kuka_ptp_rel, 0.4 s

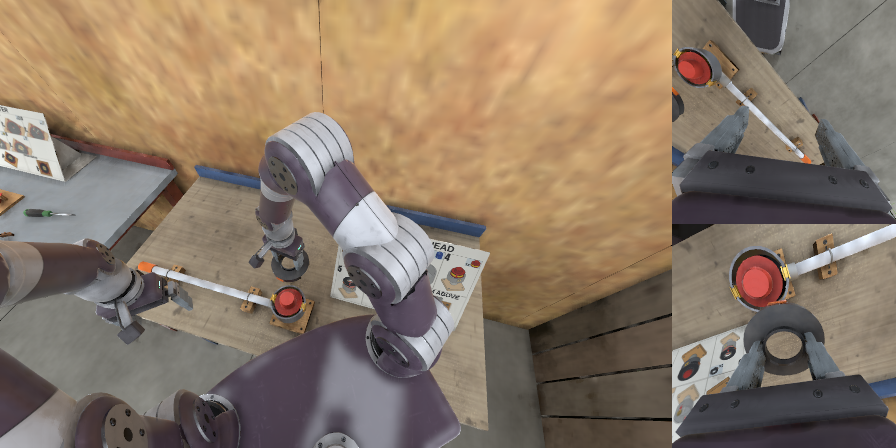R joints -23 29 17 111 -1 24 73, 388 -50 216, 0 -1 -100, 75 66 0, 56. L joints 12 -2 21 126 0 36 -12, 319 243 322, 0 0 -100, 0 100 0, 94. Torso joints 875. Base. Camera 9 -29 891, 53 -24 -81, -41 -91 0

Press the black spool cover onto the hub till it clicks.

R: PTP_REL {A1 -11.33, A2 -3.31, A3 3.71, A4 6.34, A5 -0.94, A6 -6.51, A7 5.50}
R: GRIP(46.0)
L: PTP_REL {A1 -0.06, A2 0.15, A3 -0.02, A4 -0.14, A5 -0.02, A6 0.04, A7 0.07}
